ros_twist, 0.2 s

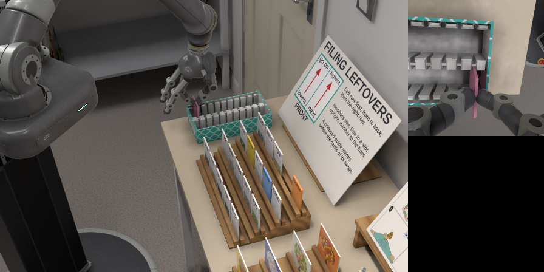R 229 480 885, -7 -8 -99, -66 -74 11, 0, tips 0 -13 175, 30 96 176, 0 9 178, -30 96 176. Base. Camera 1039 -619 1946, -43 61 -67, 84 54 -5

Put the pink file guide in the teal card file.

twist: {linear: {x: 0.002, y: 0.004, z: 0.001}, angular: {x: 0.00, y: 0.00, z: 0.00}}
gripper: {position: 0.000}
thumb: {thumb_x: 0.000, thumb_y: -0.025, thumb_z: 0.011}
index: {index_x: 0.000, index_y: 0.000, index_z: 0.000}
middle: {middle_x: 0.000, middle_y: 0.049, middle_z: 0.023}
ring: {ring_x: 0.000, ring_y: 0.000, ring_z: 0.000}
cmd_vel: {linear: {x: 0.000, y: 0.000}, angular: {z: 0.00}}
